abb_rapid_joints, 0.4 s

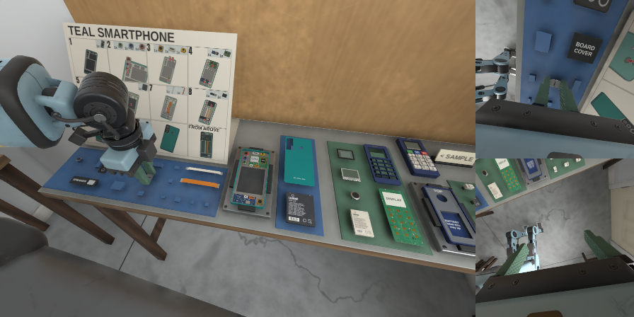R joints 63 131 -4 124 137 -93 22, 286 -408 286, 0 0 -100, 0 -100 0, 110. L joints 133 67 -106 125 -91 83 -27, 423 309 19, 0 1 -100, 99 10 0, 20. Torso joints 321. Base. Head 16 50. Camera 215 21 414, 62 18 -77, 28 -96 0
T_ROB_R: MoveAbsJ [62.7,131.4,-4.5,123.6,136.5,-93.2,21.9], vmax, fine, tool0;
T_ROB_R: g_MoveTo 110.0;
T_ROB_L: MoveAbsJ [132.5,67.0,-105.9,124.9,-91.1,82.7,-26.8], vmax, fine, tool0;
T_ROB_L: g_MoveTo 19.6;
Set_torso [321.3];
Set_base [0.0,0.0,0.0];
Set_head [16.0,50.0];

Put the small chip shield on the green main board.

T_ROB_L: MoveAbsJ [133.6,66.8,-104.8,125.0,-89.6,84.2,-26.6], vmax, fine, tool0;
T_ROB_L: g_MoveTo 18.0;
